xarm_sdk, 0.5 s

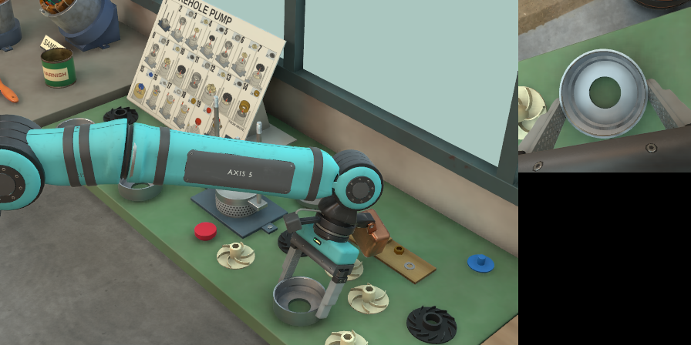R 751 -476 828, -44 0 -90, 0 100 0, 92. Camera 85 -1229 1779, 50 66 -57, 80 -60 0
arm.set_servo_cartesian([751.1, -475.6, 828.5, -179.8, -26.1, -180.0])
arm.set_gripper_position(708)

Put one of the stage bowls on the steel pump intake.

arm.set_servo_cartesian([752.9, -470.8, 862.2, -179.9, -26.1, -179.9])
arm.set_gripper_position(617)
